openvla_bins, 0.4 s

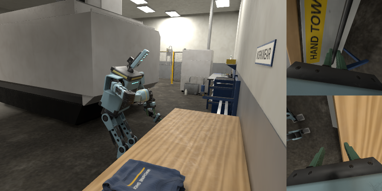R 78 188 1793, 16 98 13, 91 -9 -41, 62. L 246 326 2187, 80 56 -21, -47 80 37, 14. Base. Camera 1449, 2 -98 -20

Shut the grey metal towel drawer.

128 128 128 128 128 128 145 128 128 127 128 129 128 16 128 128 128
